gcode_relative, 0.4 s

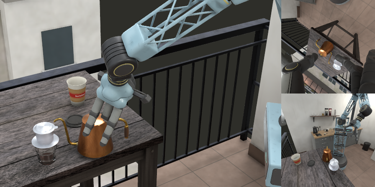R 637 112 1316, 16 -48 -86, 33 85 -42, 54, tips 0 -45 176, 30 123 159, 0 33 178, -30 123 159. Camera 317 1315 2062, 18 -86 -49, -98 -21 2

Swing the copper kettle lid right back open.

G91 G1 X25.4 Y-51.0 Z-20.0 A16.4 B-5.1 C-31.2 S38.5
M100 (thumb) 0.0 2.3 0.0
M100 (index) 0.0 0.2 0.1
M100 (middle) 0.0 0.0 0.8
M100 (ring) 0.0 0.1 0.1
